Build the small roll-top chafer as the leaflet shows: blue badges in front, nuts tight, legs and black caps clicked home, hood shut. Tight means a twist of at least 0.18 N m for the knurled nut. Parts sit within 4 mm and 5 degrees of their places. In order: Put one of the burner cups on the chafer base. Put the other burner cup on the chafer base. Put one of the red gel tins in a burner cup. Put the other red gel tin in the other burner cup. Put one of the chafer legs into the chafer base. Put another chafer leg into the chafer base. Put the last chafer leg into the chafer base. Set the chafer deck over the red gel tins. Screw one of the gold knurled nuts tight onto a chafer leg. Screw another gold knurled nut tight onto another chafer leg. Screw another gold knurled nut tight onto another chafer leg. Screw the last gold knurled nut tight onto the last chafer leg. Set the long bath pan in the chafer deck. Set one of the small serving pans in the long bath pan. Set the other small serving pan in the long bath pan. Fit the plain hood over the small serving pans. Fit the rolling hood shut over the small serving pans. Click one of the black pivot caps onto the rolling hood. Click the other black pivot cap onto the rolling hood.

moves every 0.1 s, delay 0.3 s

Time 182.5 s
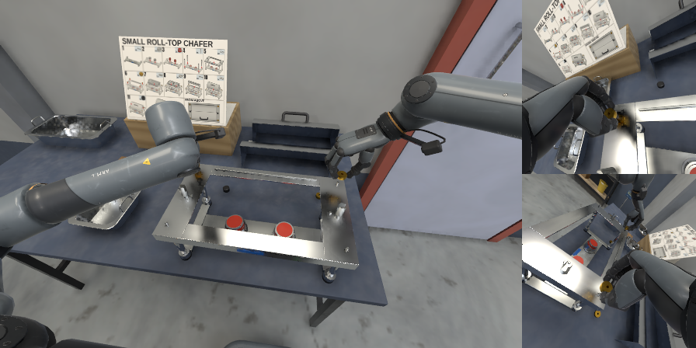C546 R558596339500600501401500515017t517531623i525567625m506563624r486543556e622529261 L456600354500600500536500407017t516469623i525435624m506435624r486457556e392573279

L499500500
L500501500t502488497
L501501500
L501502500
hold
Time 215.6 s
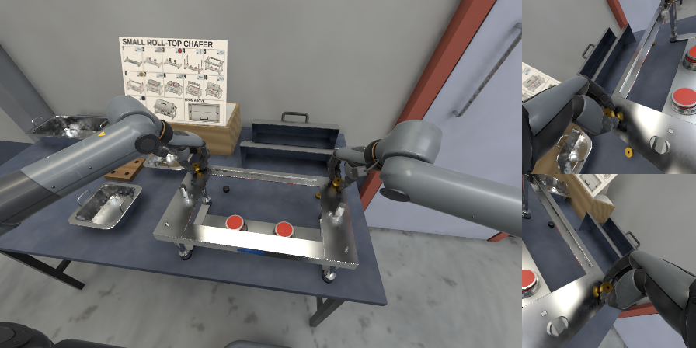C545 R557604340500600501486499599017t517531623i525566625m506563624r487541558e628556254 L456604355498600498421497438015t519468623i525439623m506434624r487459560e386569271

R499500503500543499500m500498499r500501499 L500503502499543499500r500499498
R499500502500520498500t503510498i500495499r500501499 L501503502499521499500r500499499
Rt504512497m500497499 Lm500506498r500499499
Rt504513497i500495499m500496499 Lt497489497i500501500
Rt503513497i499493498m500495499 Lt497490497i501500500m500505499
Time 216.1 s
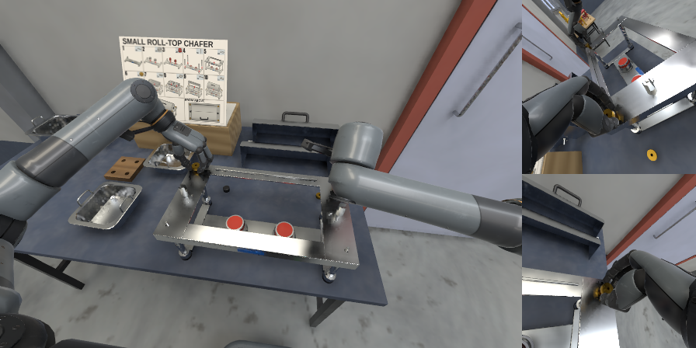C546 R557604340501600502561498579018t515529623i525565625m506564624r486542556e618567271 L456604354498600500401498513016t518469623i525439624m506435624r487458557e396572284

R500500502499488500500t501506498i500496499m500497499 L501503502501488500500t499495499m500503500
R499500502499466500500t499500500i500501500m500500499e520484474 L501504502501466500500t501500500m500501500
R499500501499450499500t500499500m500502500 L501505502501451499500t501501500i500499500m500499500
R500500501500446499500t500499500i500502500m500502500 L500505502501447499500t500501500i500498500m500498500
R500501501500447500500t500498500i500502500m500502500 L499505501501448499500t500501500i500497500m500497500e484493473
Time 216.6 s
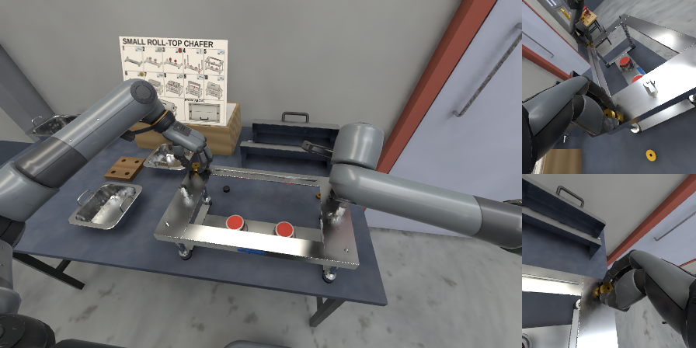C545 R557604341501600501541498591019t516529623i525565625m506564624r486543556e622564266 L456604354497600499401497489017t518470624i525439623m506435624r486457556e392572279

R500501501500451500500i500502500 L500505501501452499500e494509483
R501500501499454500500m500501500e504477489 L501505501500455499500t501501500i500498501e501519492
R501500502499455500500r500499502 L501505501500455499500t502501500e505516501
R501500502500456501500t501500500i500499500r500499504 L501505501501456500500t501500500i500495501m500499501r500501503
R501500501500455501500r500498510 L501505501501455500500t500498500i500495501m500503501r500502510
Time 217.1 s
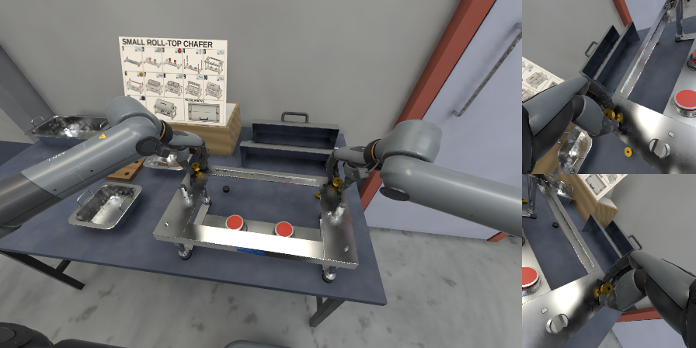C545 R557604340501600501456499590024t516527623i525568625m506567624r486543556e629555252 L456604355498600498444497417022t517472623i525436623m506432624r486457556e386570269

R500500501499452500500t501508498i500496499m500497499r500499507 L500505501500452500500i500496501
R499499501499469501500t500501500i500498500m500499501r500499506 L500505501499470500500t500498500i500500501m500501500
R499500501499509501500t500502500i500498500m500499500r500500502 L500506500499509501500t501487497i500506499m500506498r500499500
R498500499499537500500t500513496i499493498m500495498r500500499 L498506497499538501500t503477492i499510497m500510496r500500497
R497499498499544500500t502524492i499487496m500490496r500500497 L497506496499545500500t502475491i499510497m500510496
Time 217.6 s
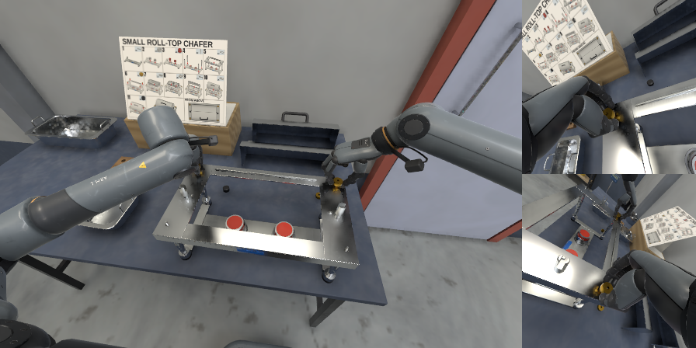C546 R558604340499600501403499526021t518529623i525566624m506565624r487540566e626554259 L457604355502600499526499404022t517472623i525434624m506433624r487460566e393580276

R498500500500543500500t503524491i499487496m500490496 L497505500499543500500t500480492i499509497m500512495r500500497
R497500501500544501500t505523492i499487496m500490496r500500497e503513492 L498505501498545500500t499482494i499508498r500500497e494491493
R497500501500546501500t505521493m500491497r500500497e499529502 L497505500499548500500m500511496e497489500
R498500502500550500500t505519494i499489497m500492497r500500497 L497506501499551500500t498483494i500505499m500510497r500500497e503493510
R498500503500553500500t504517495i499490497m500493498r500500497 L497506502499552500500t497485495i500504499m500508498e511503520
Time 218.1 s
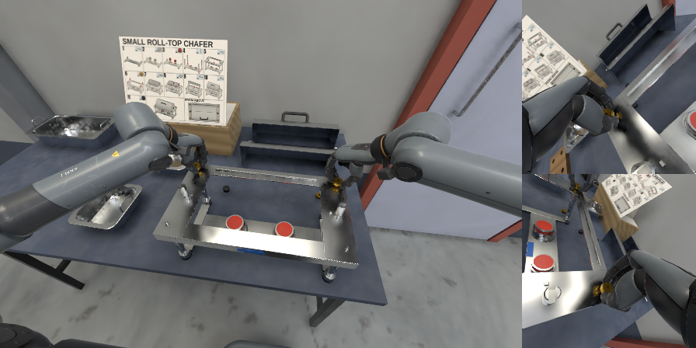C545 R558604340500600501449500586016t515531622i525565624m506563623r487540563e629552251 L457604355499600498452498412014t520467623i525438623m506434624r487459562e386573268

R498501503500555500500t502509498i500494499m500496499r500500499 L498506502499555500500t498491498i500502500m500504499r500500499
R498501504500555500500t499501500i500499500m500499500r500500501 L499506502499555500500t500499500i500501500m500500499r500500501
R499500503500534499500t499500500i500501500m500501500r500500502 L500506502499535500500t500500499i500499500m500499500r500500502
R499501502500491498500t500500499i500502500m500502500 L500506502499492500500t500500499i500498500m500498500
R500501500499458499500t501500499m500502499 L500506501500459500500t498501499i500497500m500497500
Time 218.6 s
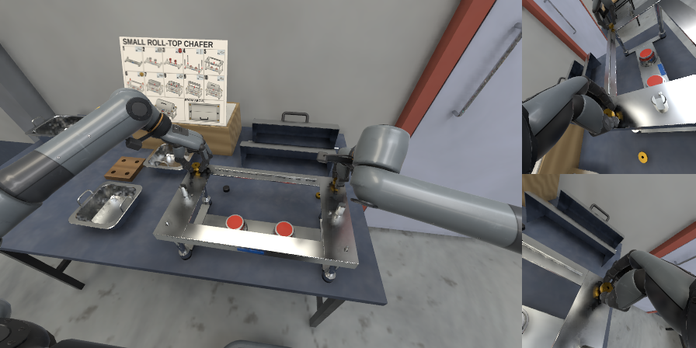C545 R557604341500600501535499594017t516530623i525565625m506563624r487540560e624564262 L456603355497600500402497483015t520468623i525438623m506434624r487459559e390572276

R501500499499447499500 L500505500501448499500t499500500
R501500500500447499500e518474466 L500505502501447499500m500498501
R500501502500449500500 L500505503501450499500i500497501
R500501502500452500500e506475488 L501505501501452500500t500499500m500499501
R501500501500454500500 L501505500500454500500
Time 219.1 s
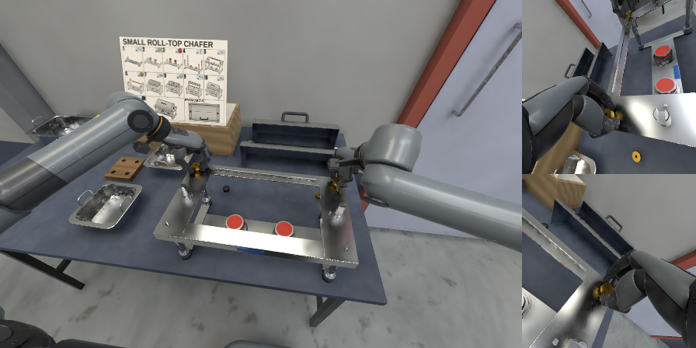C545 R557604340501600501483499599022t515528623i525567625m506566623r487540562e628559255 L456604355498600498423497436020t520471623i525437623m506431623r487459561e386570271

R502499502499456500500t501499501i500499500m500502502r500500503 L500505501500456500500t499501501i501494502m500498502r500500502
R501500502499455500500t501498501i500497500m500498501r500500505 L500505502500455500500t498502501i500495502m500498501r500501506
R500500502499452501500m500497501 L500505501500452500500t499491498i500502500m500504499r500500504
R499500501499469501500t502511497i500494498m500496498r500500501 L500505500500470500500t501478493i499510498m500511497r500500499
R499501500499508501500t502522493i499489496m500492496r500500497 L500505500499509501500t503472489i499513496m500514495
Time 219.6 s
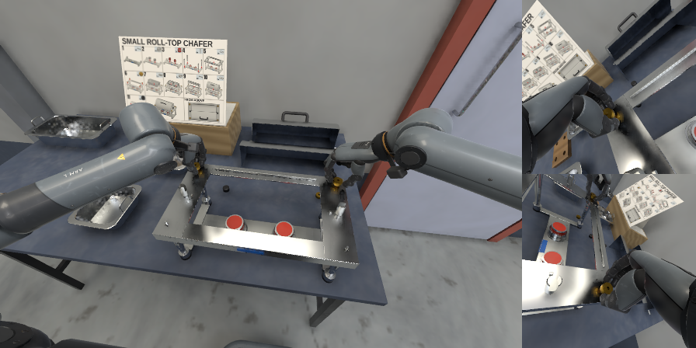C545 R558604340501600502413500550023t516527623i525566625m506567625r487540564e628553255 L457603355501600498501498400023t518471624i525434624m506430624r487460563e389574273

R499500499499537500500t503524492i499488496m500492496 L498505499498538501500t503476491i499510497m500511496r500500497
R498499499500545500500t503519494i499489497m500494498r500500497 L497505498499545501500t502478492r500500497
R497500500500544500500t504521493i499487496m500492497r500500497 L497505500499545500500t501480493i499507498
R497500500500544501500t505520493m500493497e502517493 L497505500499546500500t500482494i500506498m500509497r500500497e495491492
R497500501500547501500t505518494i499489496m500494497r500500497e497533503 L497506500499548500500t500484495i500505499m500507498e498490500
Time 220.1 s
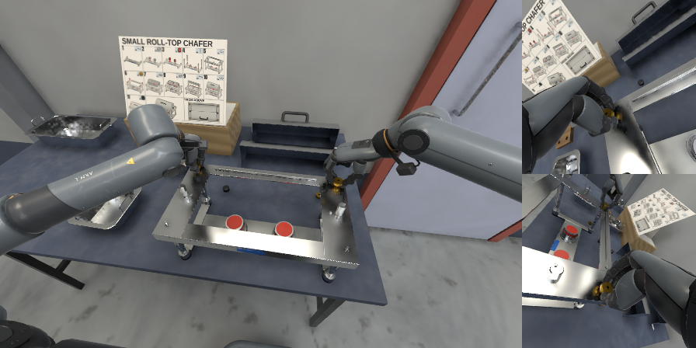C545 R558604341501600501424500566017t515531622i525565624m506563623r487540563e629552253 L457603355500600498482498402014t518467623i525438623m506433624r487459562e387572271

R497500501500551500500t505516495i499490497m500495498 L497506501499551500500t499486495i500504499m500506498r500499497e504496510
R497500502500554500500t505515496r500501497 L498506502499554500500t499487496i500503500
R497500503500555500500t502507498i500495499m500497499r500500499 L498506502499555500500t499493498i500502500m500503499r500500499
R498500503500554499500t499500500i500499500m500499500r500500502 L499506502499555500500t500499500i500501500m500499500r500501502
R498500503500530499500t500499500i500501500m500501500 Lt500500499i500499500
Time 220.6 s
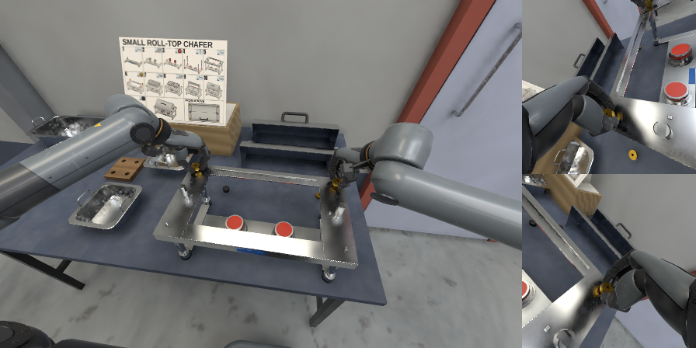C545 R557604341500600501507499600017t516531623i525565624m506563623r487540559e626564258 L456604355497600499410497456015t519468623i525438623m506434624r487459557e388570273

R498500502500486499500t500499500i500502500m500502500 L500506501499487500500t499500500i500498500m500498500
R499500500499456499500 L500506500500457500500t498501500i500497500m500497500
R501500499500448499500i500501500e524477462 L500506500501449499500t499500500
R501501500500448499500 L501506502501449499500e484494473
R500501501500450500500 L501506502501451499500i500498501e493507482
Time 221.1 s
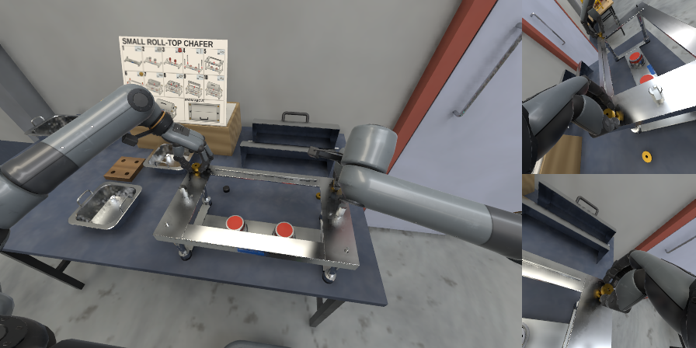C545 R557604341501600501522499597022t515528623i525567625m506566624r487540561e624567261 L456604355497600499405497470019t518470623i525437623m506432623r487460559e390570276

R500500502500452500500e506476489 L501505501501452499500m500499501e500514492
R501500502500454500500m500499499 L501505500500454499500t502499500m500500501
R502500502499454500500t502499501m500502501r500500504 L501505501500455500500t500500501i500495502m500499501r500500504
R501500502499453500500t502501500m500501501r500500506 L501505501500453500500t499499500i500496501m500504500r500500507
R500499502500451501500t502512497i500494498m500496499r500500503 L500505501500451500500m500504501
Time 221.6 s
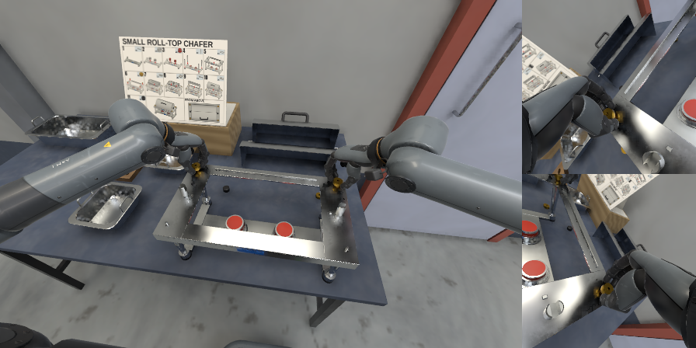C545 R557604340501600502435499576022t515528623i525567624m506566623r487541561e629555252 L457604355500600498467498406021t518471623i525435624m506431624r487460559e387572269

R499499501500472501500t503523492i499488497m500489496r500501498 L500505501500473501500t500499500m500502500
R498500501499513501500t503527490i499486496m500488495r500500497 L500505500499514501500t501491498i500505500m500503499
R498499500499539500500m500490496r500500497 L499506497498540501500t503479494i499510498m500507497r500500497
R498500500500545500500i499487496m500491497r500500497 L497506497499546500500t503474490i499513496m500510495
R497500501500544500500t504523491i499488496 L498506500499545500500t501480492i499509497r500500497
